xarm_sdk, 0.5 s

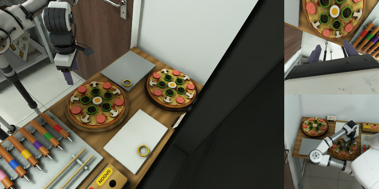R 524 -109 158, 0 0 -100, -14 -99 0, 72. Base. Camera 669 -612 674, 17 59 -79, 98 -14 11
arm.set_servo_cartesian([523.6, -109.4, 157.6, 179.9, 0.3, -7.8])
arm.set_gripper_position(553)
base.move(0.0, 0.0, 0.0)

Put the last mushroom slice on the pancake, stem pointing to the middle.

arm.set_servo_cartesian([546.5, 21.1, 174.7, 179.9, 0.3, -7.8])
arm.set_gripper_position(847)
base.move(0.1, 0.1, 0.0)
